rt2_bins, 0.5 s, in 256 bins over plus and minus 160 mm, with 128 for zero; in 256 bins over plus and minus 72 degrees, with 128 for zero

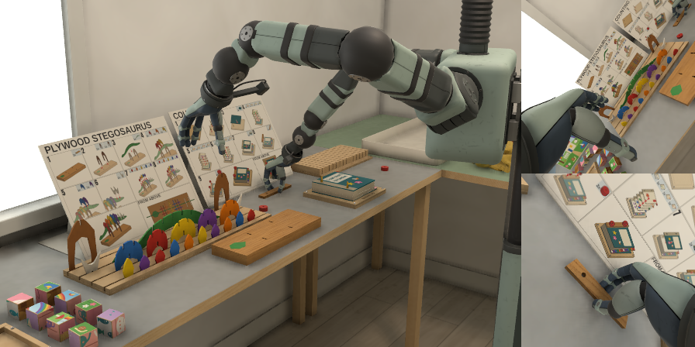R 639 -295 12, -1 1 -100, 97 -24 -1, 21, tips 12 22 105, 20 55 105, 5 56 105, -8 34 55. L 530 372 325, 0 0 -100, -91 41 1, 81, tips 13 10 103, 18 -89 104, 3 -89 105, -11 -90 102. Base. Camera -111 1612 694, 37 -88 -30, -92 -39 0

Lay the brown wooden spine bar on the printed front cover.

0 125 128 147 128 128 132 246 129 136 125 127 124 127 128 124 126 128 128 125 128 128 128 128 128 128 0 128 128 128 128 128 128 128 128 128 128 128 128 128 128 128
